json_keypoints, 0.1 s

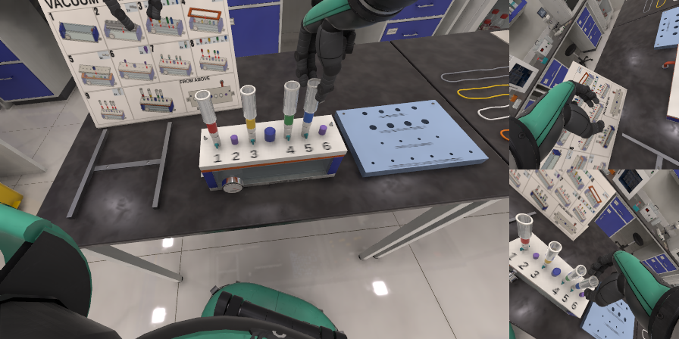R 459 30 1027, 0 -2 -100, 85 53 -2, 29, tips 15 24 125, 24 67 126, 7 68 125, -10 42 59, -22 41 53. L 507 351 1087, 0 0 -100, -94 34 0, 36, tips 15 -21 124, 24 -72 125, 7 -73 125, -10 -40 66, -22 -39 59. Base. Head 17 46. Camera 154 24 1231, 52 21 -83, 29 -96 -5
{"right": {"points": [459.9, 33.1, 1147.4, 438.9, 17.3, 1027.8, 480.1, 43.1, 1027.0], "thumb": [15.1, 24.0, 124.6], "index": [24.2, 67.4, 125.6], "middle": [7.0, 67.7, 125.4], "ring": [-10.4, 41.7, 58.7], "little": [-21.6, 40.7, 53.3]}, "left": {"points": [506.5, 351.6, 1206.6, 480.5, 361.0, 1086.5, 533.2, 341.7, 1086.7], "thumb": [14.7, -21.3, 124.3], "index": [24.1, -72.1, 125.3], "middle": [6.6, -72.7, 125.4], "ring": [-9.9, -39.9, 65.9], "little": [-21.7, -39.5, 59.0]}, "base": [0.0, 0.0, 0.000], "head": [0.300, 0.800]}

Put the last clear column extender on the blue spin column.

{"right": {"points": [460.0, 32.0, 1165.9, 437.7, 15.4, 1046.3, 481.6, 42.9, 1045.5], "thumb": [15.3, 22.5, 124.6], "index": [24.2, 69.6, 125.6], "middle": [7.0, 70.2, 125.4], "ring": [-9.9, 40.2, 62.2], "little": [-20.5, 38.6, 56.3]}, "left": {"points": [506.4, 351.5, 1206.6, 480.5, 360.9, 1086.5, 533.1, 341.7, 1086.8], "thumb": [14.8, -21.4, 124.3], "index": [24.0, -71.7, 125.3], "middle": [6.6, -72.8, 125.4], "ring": [-9.9, -39.9, 65.8], "little": [-21.3, -39.6, 58.6]}}
